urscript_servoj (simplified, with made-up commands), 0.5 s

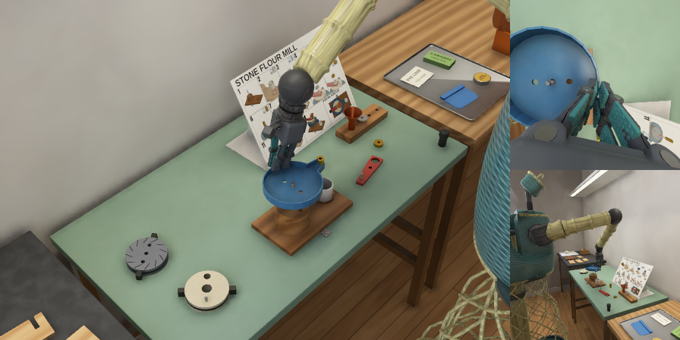R joints 106 23 50 107 91 44 18, 695 15 175, 10 17 -98, 89 -46 2, 6. Torso joints 833. Base. Camera 14 1030 1299, 44 -58 -69, -82 -58 -3
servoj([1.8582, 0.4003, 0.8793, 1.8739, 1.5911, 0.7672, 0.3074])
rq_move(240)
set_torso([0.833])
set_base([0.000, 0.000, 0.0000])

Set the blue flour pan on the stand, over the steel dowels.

servoj([1.8419, 0.3949, 0.8720, 1.8647, 1.5774, 0.7550, 0.3124])
rq_move(255)
set_base([0.000, 0.000, -0.0002])
